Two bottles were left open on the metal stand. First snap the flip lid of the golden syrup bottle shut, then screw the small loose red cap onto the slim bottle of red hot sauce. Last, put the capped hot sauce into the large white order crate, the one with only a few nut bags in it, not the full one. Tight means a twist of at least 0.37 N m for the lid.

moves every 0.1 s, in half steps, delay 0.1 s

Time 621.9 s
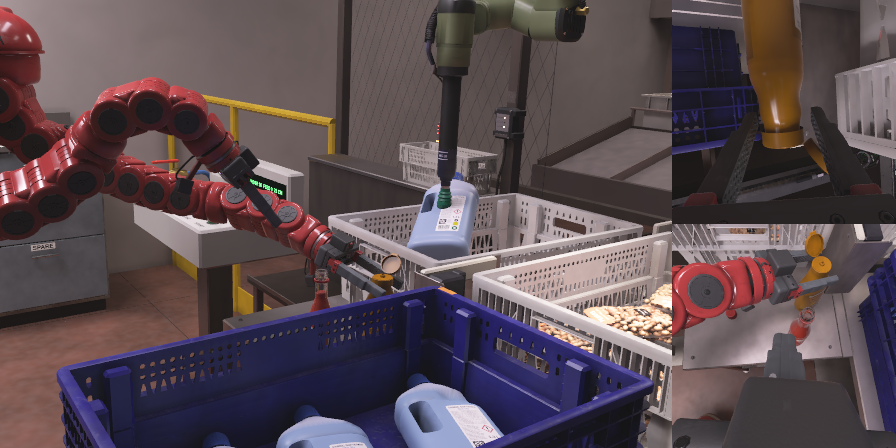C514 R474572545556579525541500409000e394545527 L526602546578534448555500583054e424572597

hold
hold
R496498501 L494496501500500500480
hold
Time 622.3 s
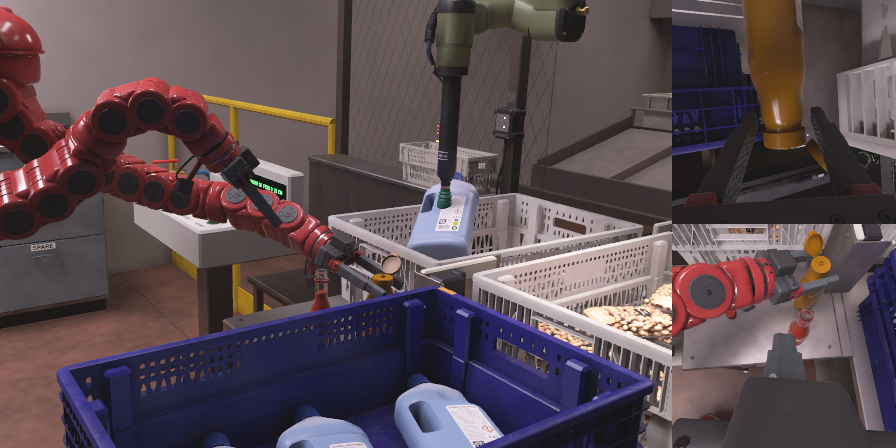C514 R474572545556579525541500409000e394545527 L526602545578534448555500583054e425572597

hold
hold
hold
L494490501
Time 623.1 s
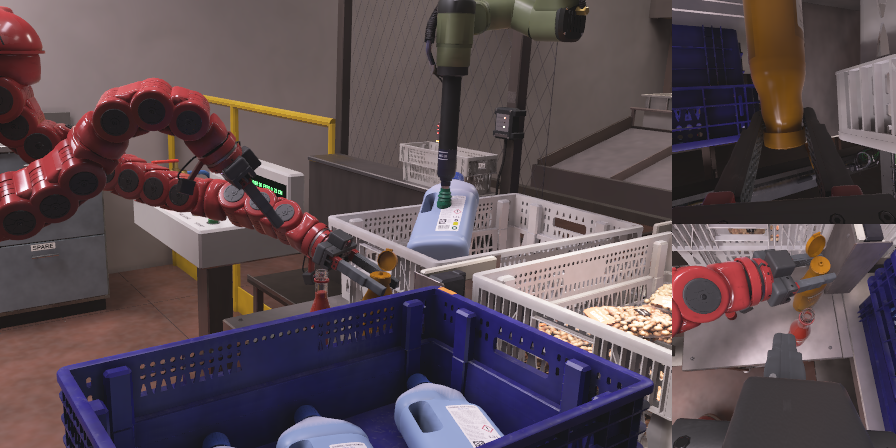C514 R475572546556579526541500409000e395545527 L524601546578535448556500583037e424571599

R542486581e544470514 L421482540500512498500e429560514
R551488592 L411488543500514498500e423566497
R556492597500500498500 L407490544500514498500e425556482
R558502593 L409496543500512498500
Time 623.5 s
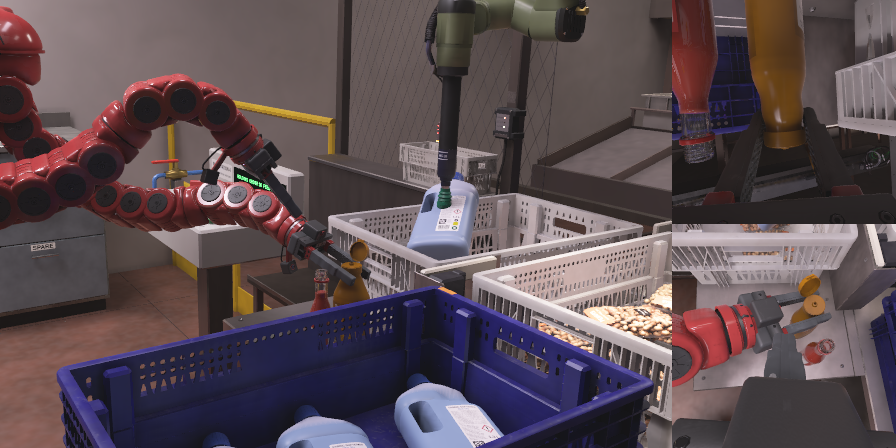C514 R484571561555579525541500409000e402541530 L510599553574535443561500579037e411580601

R559510587 L413500541500512498500
R551520572 L426508535500510500500
R540526555 L445512524
R525528537e519500538 L465512513e486512498
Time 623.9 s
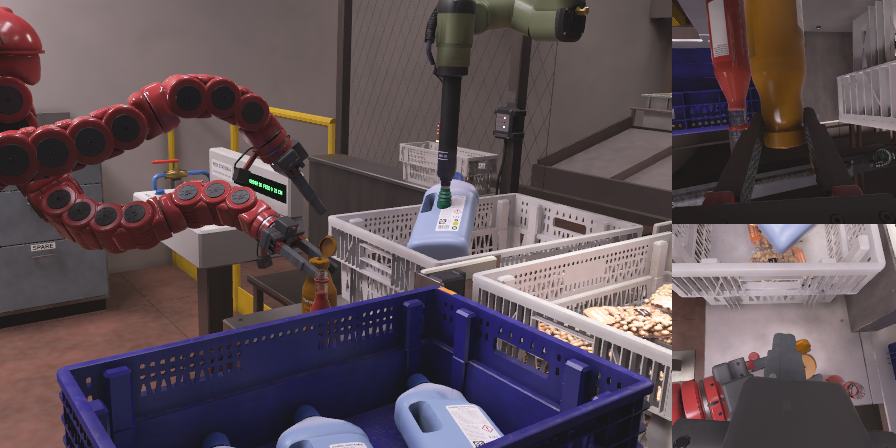C514 R494574576555580525541500409000e410530538 L495599561571534438566500575037e399587597

R513526520e512516527 L480512503e490516499
R505516509 Le498510502
L495500497
R498500498
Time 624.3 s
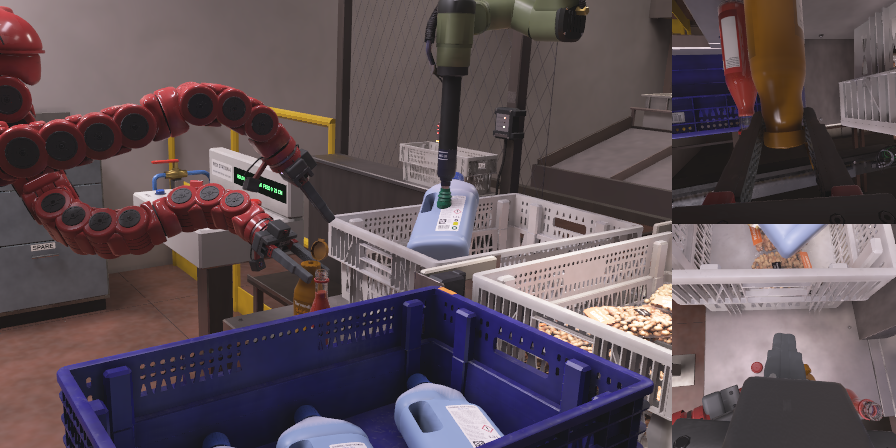C514 R497578580556579525541500409000e412530543 L492602562570534438566500575037e396590596

hold
R495500497
hold
hold
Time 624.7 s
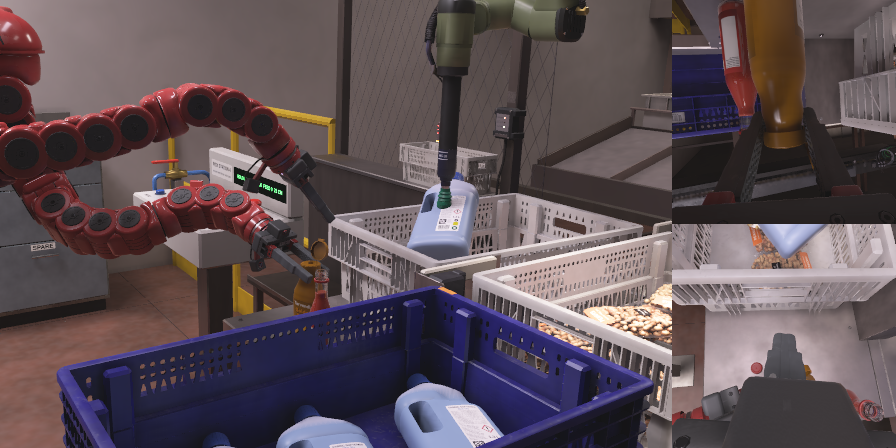C514 R497578580556579525541500409000e412530543 L492602562570534438566500575037e396590596

R498502500
R498508498
R497520496
R497532494
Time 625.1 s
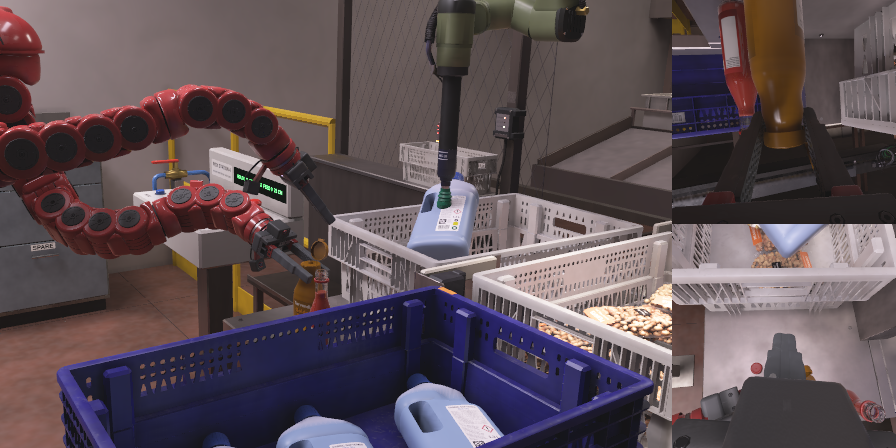C514 R497580580556579525541500409000e412531544 L492602562570534438566500575037e396590596

R495540493
R495540493
R490530485
R487518480
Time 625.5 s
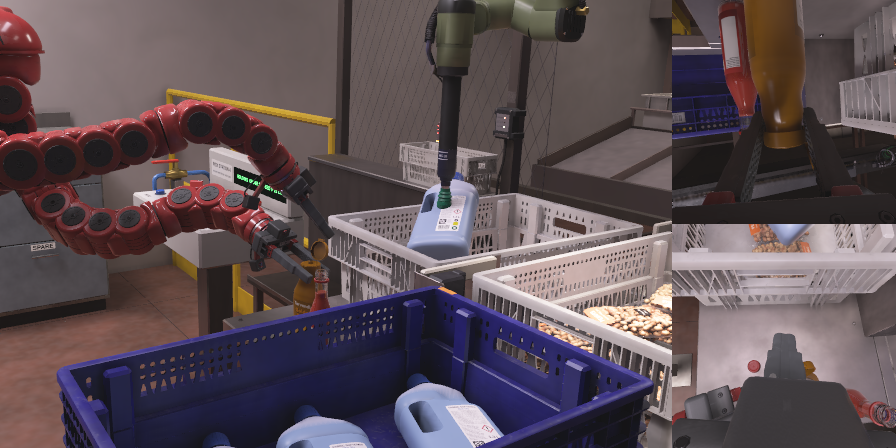C514 R497587579556579525541500409000e412536543 L492602562570534438566500575037e396590596

R478504475
R475494469
R473492465
R473494465
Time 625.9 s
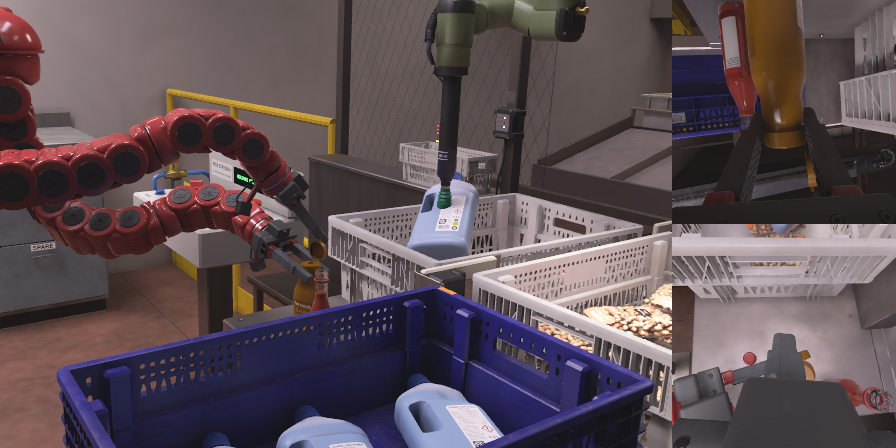C514 R494588574557578525541500409000e409543539 L492602562570534438566499575037e396590596

R475496467
R475506465
R479510469
R482522474
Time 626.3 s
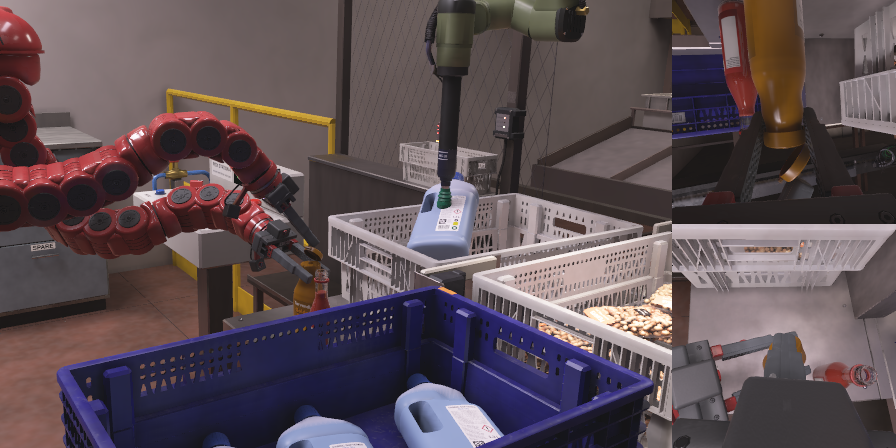C514 R489588568557579525541500409000e406549537 L492602562570534438566500575037e396590596

R487524482
R490526489
R493522493
R496520499
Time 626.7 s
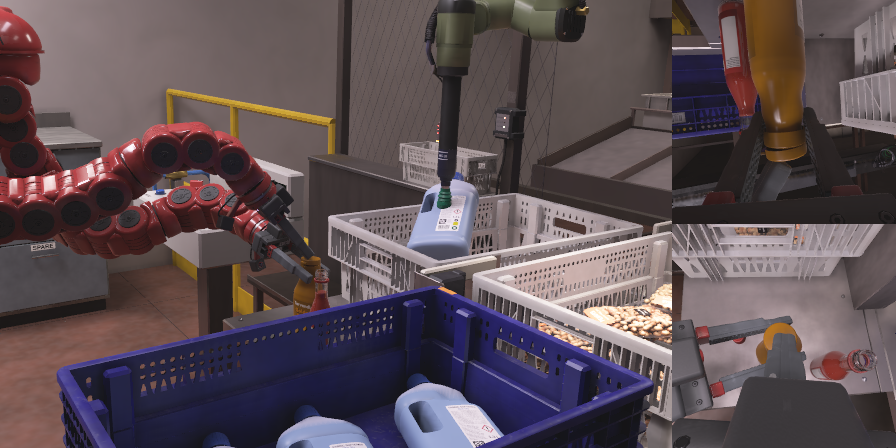C514 R488592564557578525541500409000e403555536 L492602562570534438566499575037e396590596

R498522498
R498522500
hold
hold
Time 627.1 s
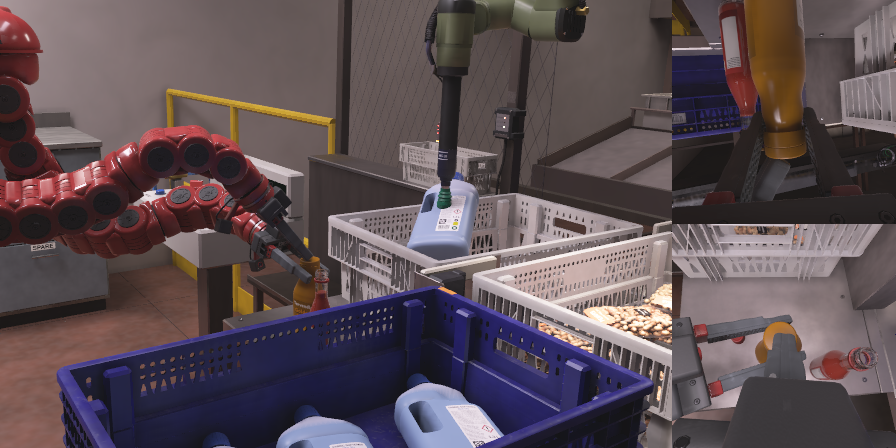C514 R487593564558577525541499409000e402556537 L492602562571534438566499575037e396590596

R500522500
hold
R498512500
R498494500
R498476500
R498460500
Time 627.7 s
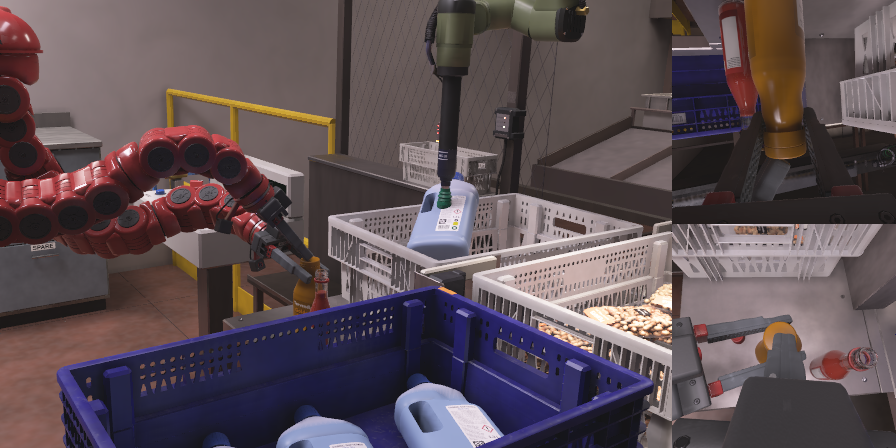C514 R487593564557578525541500409000e402556537 L492602562570534438566499575037e396590596

R498456502
R496472503
hold
hold
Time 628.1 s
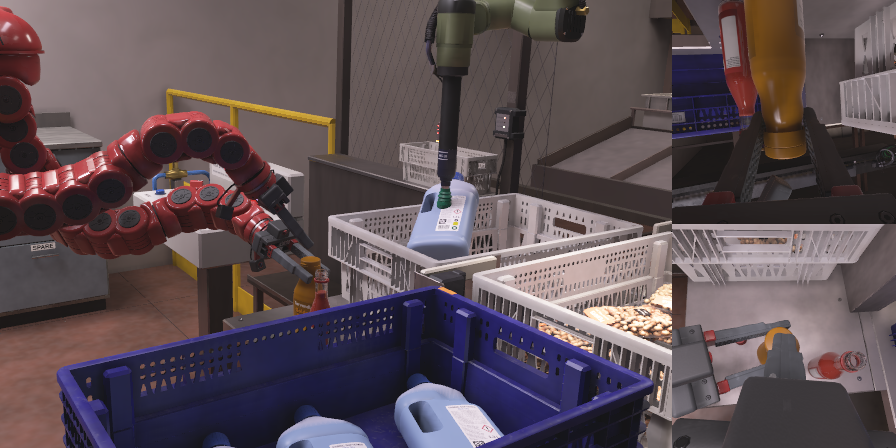C514 R487587564556579525541500409000e404551536 L492602562570534438566500575037e396590596

R498498498
hold
hold
R498498498
hold
hold
R498498498
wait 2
R492482497
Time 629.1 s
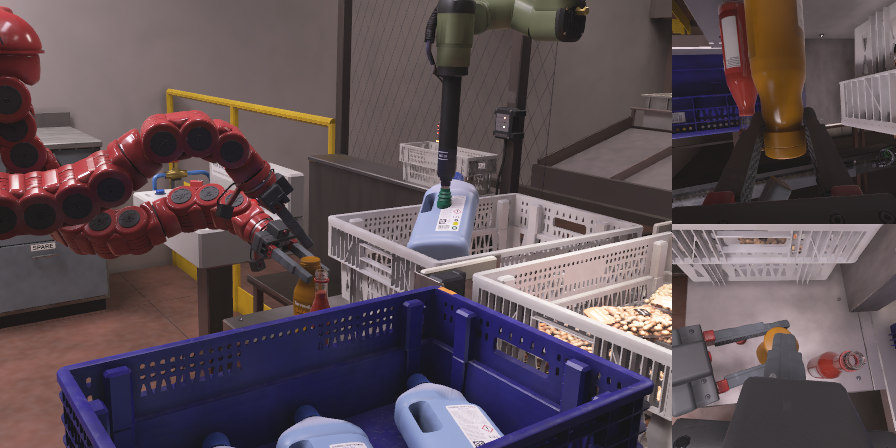C514 R487587564556579525541500409000e404551536 L492602562570534438566500575037e396590596

R482464490 L498498500
R468452476 L498492500
R460456461500504500500 L502486498
R457492441502506498500 L517480490500498500500
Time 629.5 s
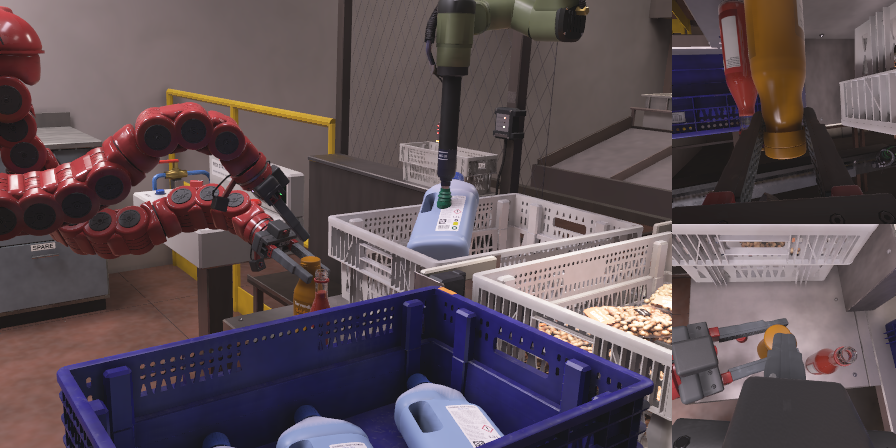C514 R485582562557578525541500409000e402550536 L492602562570534438566500575037e396590596

R461528427503510493540 L536476481500496498500
R470574419506512487540 L556480470500492498500
R483596426507514479540 L573488461500490500500
R499610437509512466540 L585492456500486500500
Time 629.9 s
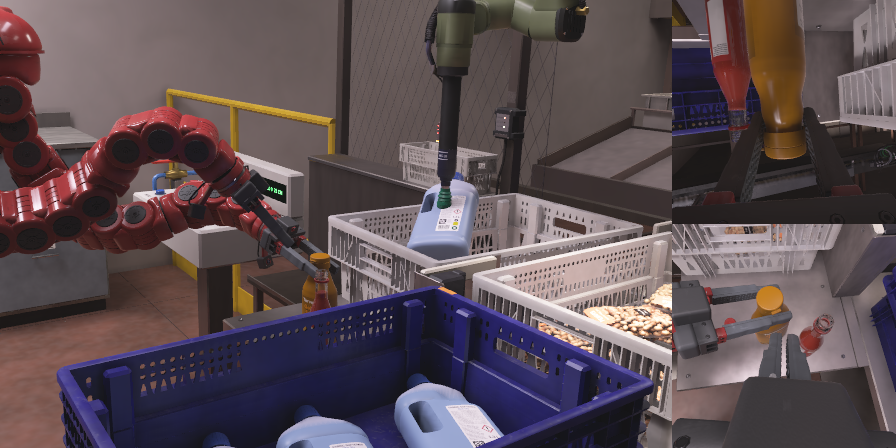C514 R478585550561575524536501407012e395559538 L498599559571534439565500576037e401587597

R511610450512510458536 L589498455500484500500e579458515
R517592463510508458500 L585498456500486500500e577452505
R515564476509508466500 L577498459500488500500e582448492
R508534489505506479500 L561500471e565448491
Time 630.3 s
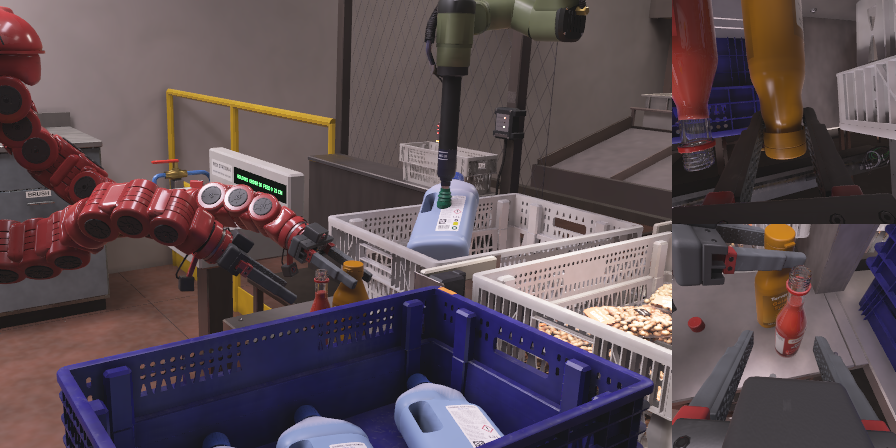C514 R480604540577558525530500405062e383582540 L515599550576534445559499581037e414580600

L540506482498494500500
L521508493
R498496500500500498500 L508504497
hold
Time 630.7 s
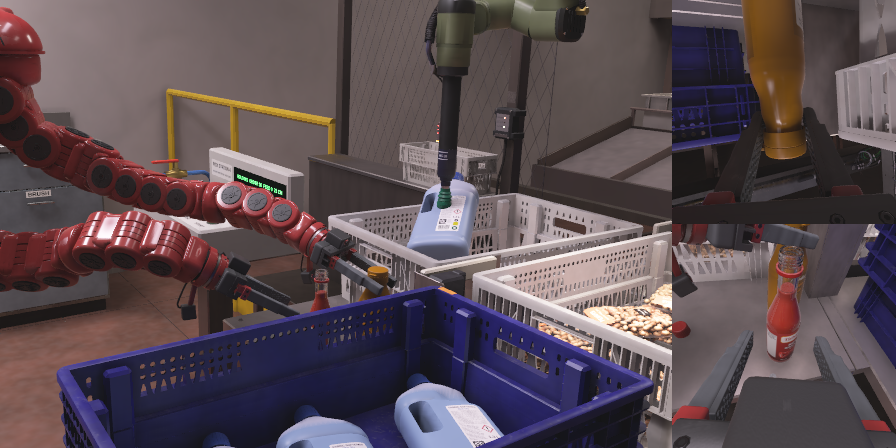C514 R481609539583550524528500404062e379588540 L524601547578534447556500583037e423573599

L496498499
hold
hold
hold
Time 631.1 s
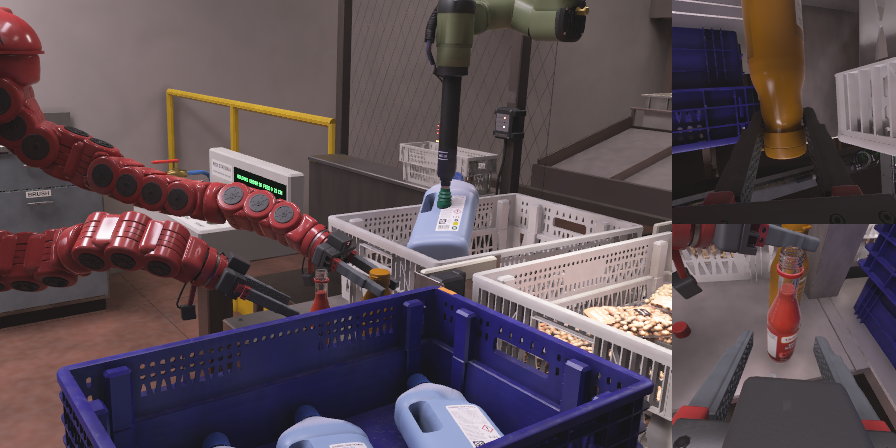C514 R481609539583550524528500404062e379588540 L524602546578534448556500583037e423573598

hold
hold
L496498499
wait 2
L496500499500500500517
hold
R500498500
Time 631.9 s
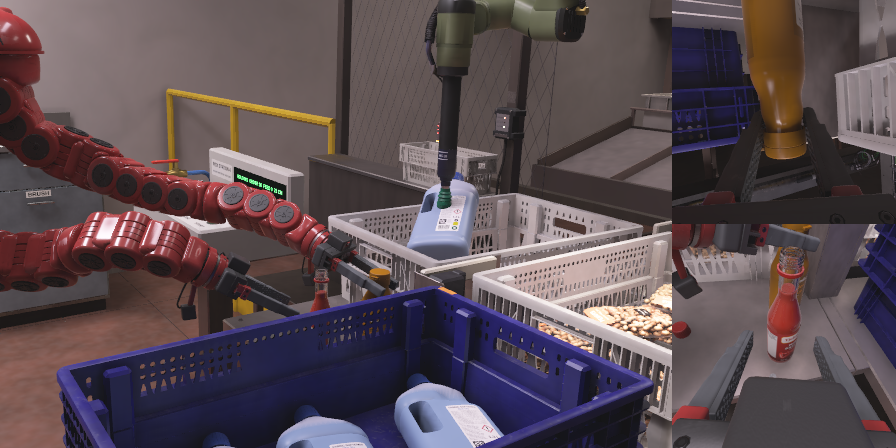C514 R481609539583550524528500404062e379588540 L524602546578534448556500583044e424573598

hold
L488492504
L477488511
L461482524498500502500
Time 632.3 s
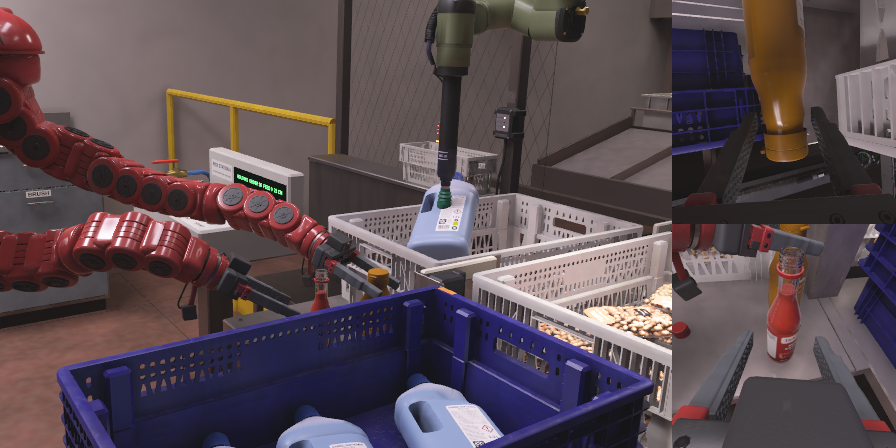C514 R482609539583550524528500404062e379588540 L524602546578534448556500583054e423573598

L445478542495502507500
L443476569489500520500e460522532
L452488592478500542500e491492564
L467504606469496563503e526456597
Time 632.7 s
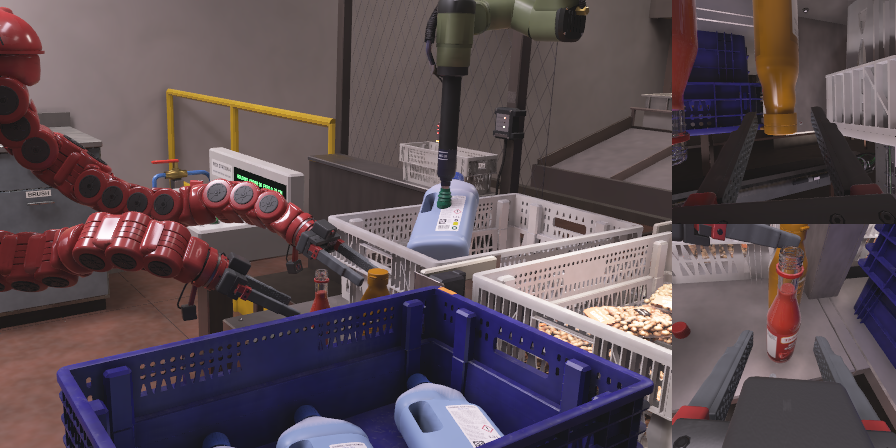C514 R482609539583550524528500404062e379588540 L515599555576538447555508583054e415579601

L475518609461486578500e549434614
L474526601456474585500e544426611
L467532592456460587500e531440589
L454536577458450587500
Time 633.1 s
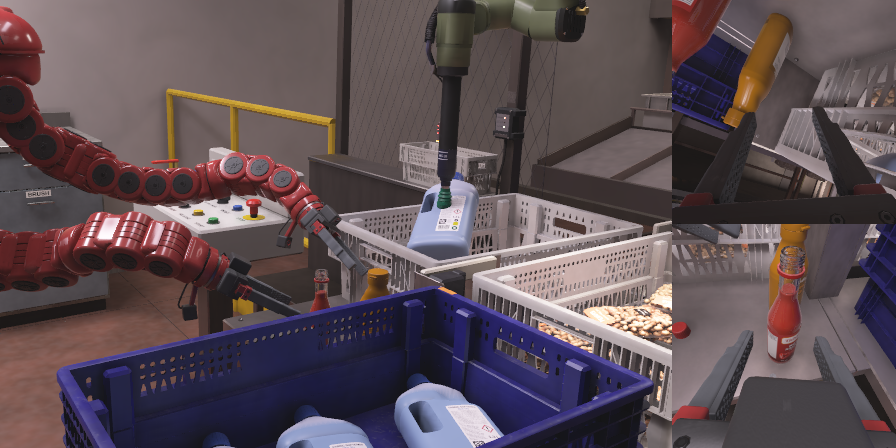C514 R482609540583550524528500404062e379588540 L511603574559556442532550581057e420571618

R496496499 L448534562461442582500
L442538549463436580500
L441540539464430576500
L442536533466426572500
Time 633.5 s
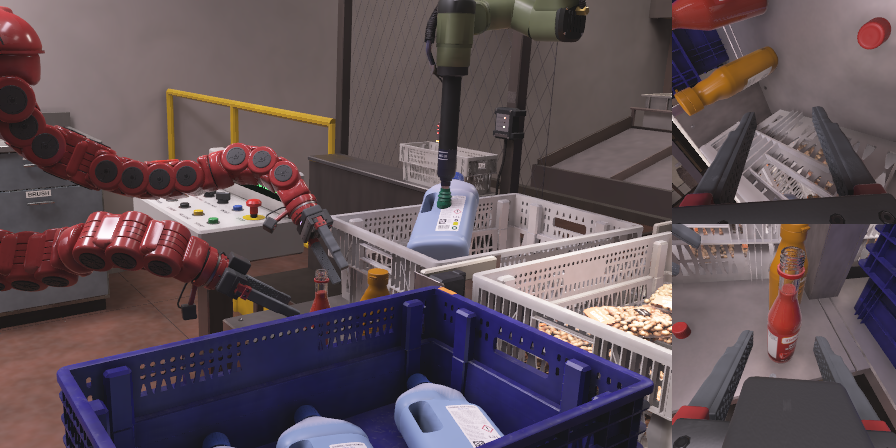C514 R482609540583550524528500404062e379588540 L502609586548569446472570565057e420568625

L441538525465422568500
L444536518465420566500
L447532514464418562500
R498498498 L451530511464418560500
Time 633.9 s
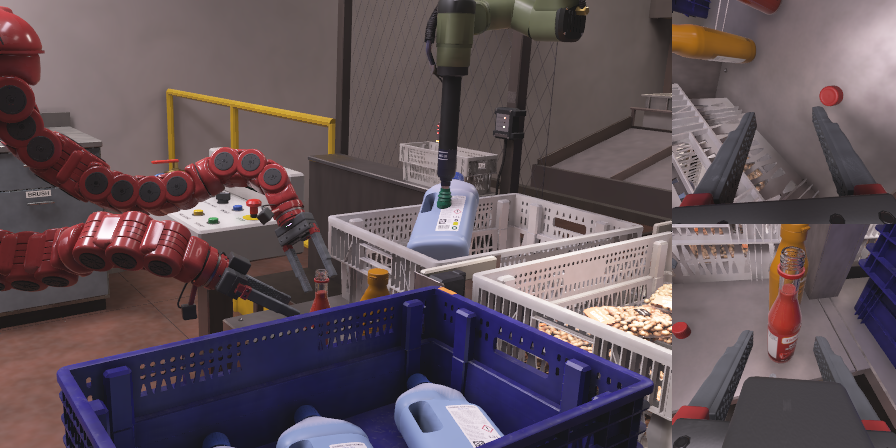C514 R482609540583550524528500404062e379588540 L492616591542577452421557523057e415574622

L457526510466416557500
L465524509465416555500
L475516510465418551500
L481512509468426543500
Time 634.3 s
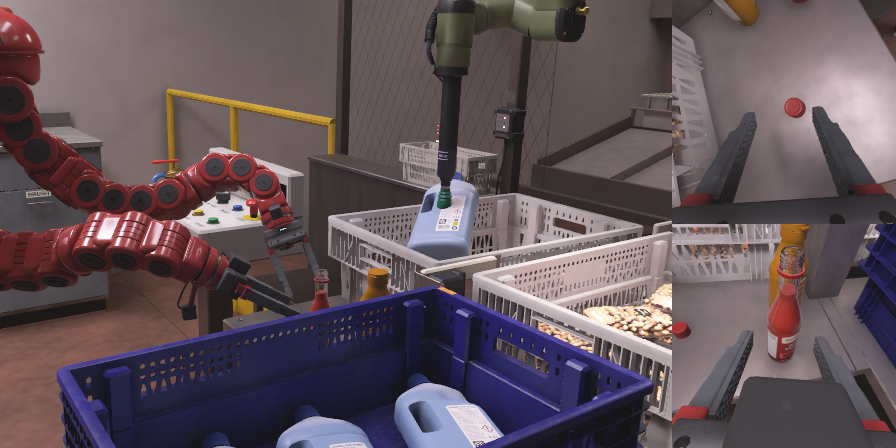C514 R482609540583550524528500404062e379588540 L485621593538581456409525467057e411578617

L489508508476444532500
L492504503485464520500
hold
L496498499497494505500
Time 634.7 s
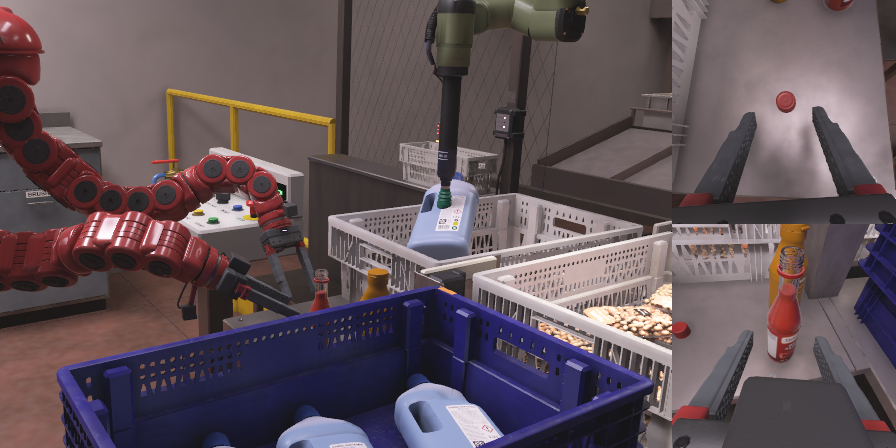C514 R482609540583550524528500404062e379588540 L483623595537582456423501436057e410579617

hold
L498498500500500500500
hold
R502500502 L500502498500500500489
R515510504 L503512492
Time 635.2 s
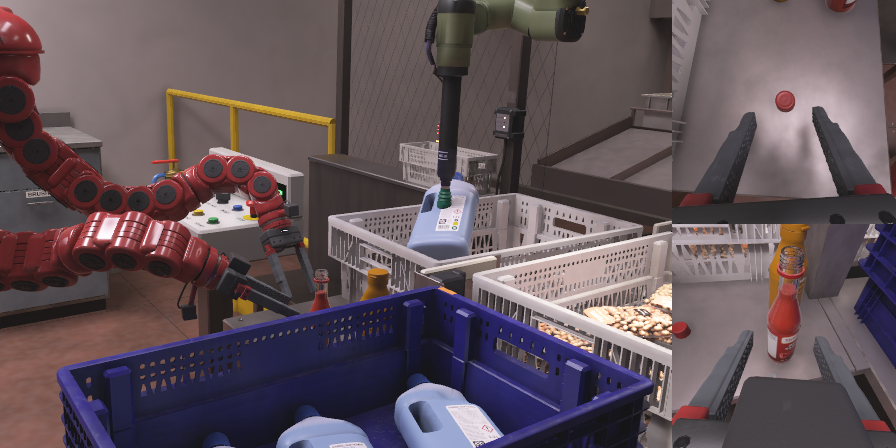C514 R482609540583550524528500404062e379588540 L483623595537582456424500435057e410579617

R534520509 L508526485
R555534514 L515542478
R564542521 L519548475
R562540522 L519546477
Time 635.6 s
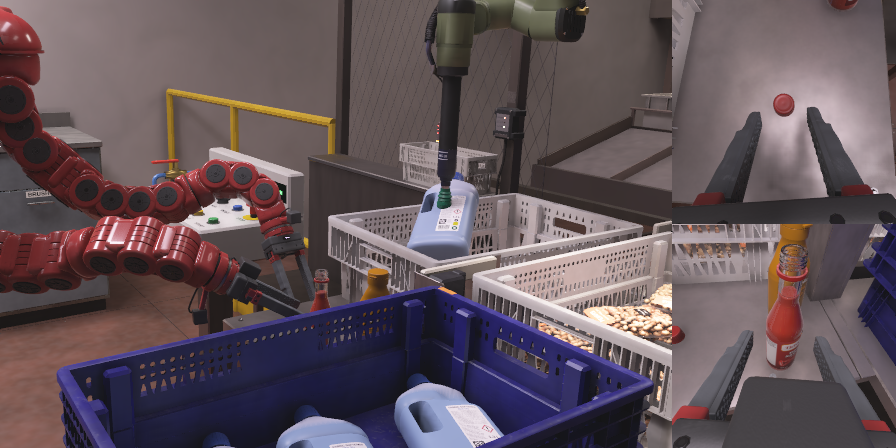C514 R487612541583550524528500404062e383588536 L484628592537582456424499435046e411580617

R549532515 L516534482
R531520508 L508522487
R515512506 L505510491
R507500503 L499504494500500498500
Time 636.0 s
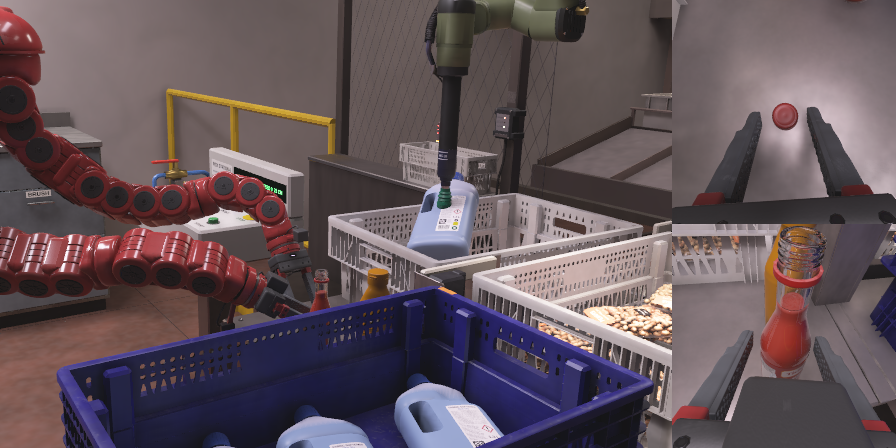C514 R497619544583550524528500404062e390587529 L488635589537582456424500435046e413581618

R500498500502500500460 L497500496500500498460
R498498498500500500460 L498498498500500500460
R498498498500500500460 L498498498500500500460
R498498500500500500460
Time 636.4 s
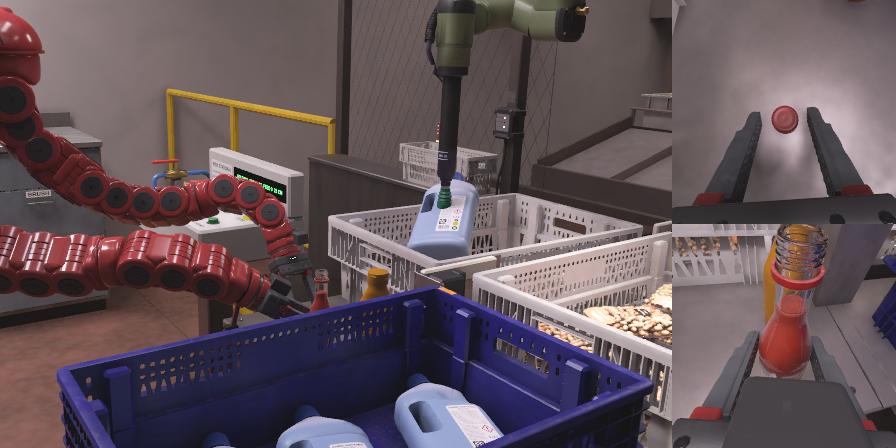C514 R499620544583550524528500404044e391587528 L488636588537582456424500435045e413582618

R498498500500500500490 L498498500500500500469
R498498500500500500490
R496496501500500500490 L498490498
R494492503 L498478498
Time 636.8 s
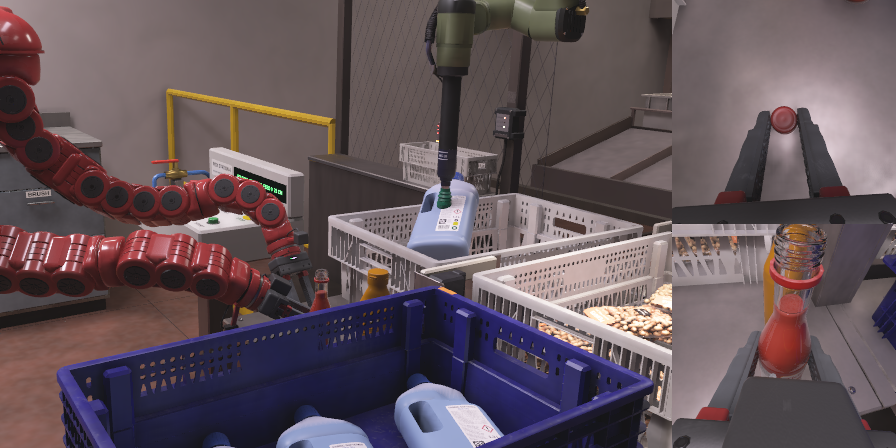C514 R499620545583550524528500404044e391587528 L488636588537582456424500435027e413582618

R490488512500498500500 L496454499500502500500
R481484525 L496424501500508500500
R467482541500494498500 L498394500500514498500
R454486557500492498500 L496372501500522500500
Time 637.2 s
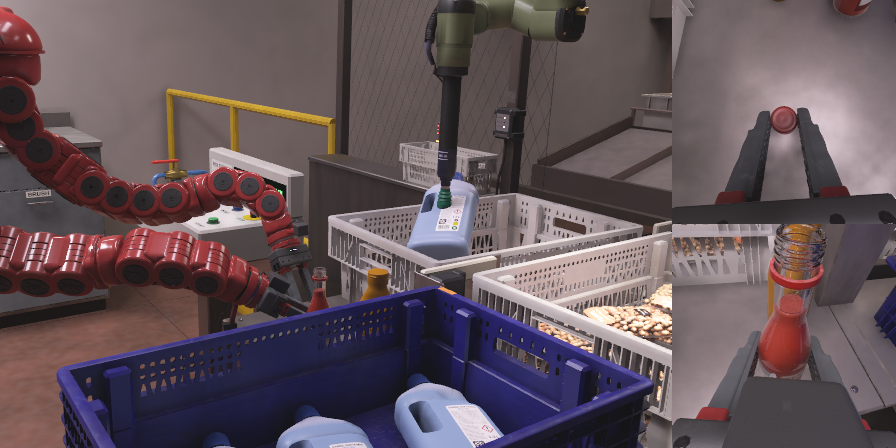C514 R497619546583551525529500404044e390587530 L488630588537582456423500436027e413579617

R445492564500490498500 L495360497500526500500e537392549
R441496571500490500500 L490354487500526500500e539382549
R441496571500490500500 L484358476500522500500e526378541
R443498569500490500500 L470372460500518500500e510382531
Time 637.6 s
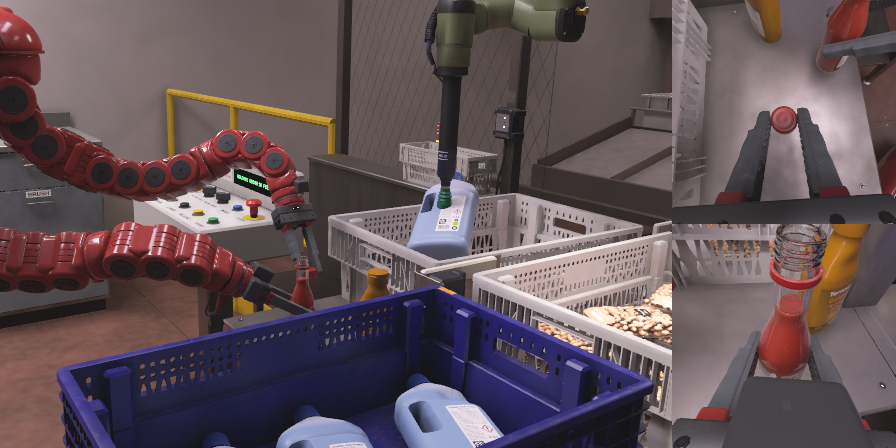C514 R488618557582550529534500406044e383589542 L488606588530582451415500448027e419562624

R448500562500490500500 L461400453500514500500e495402519
R459504550 L460430457e490440503
R472506532 L469458468e495472495
R483512521 L483478480498502500500e497488496
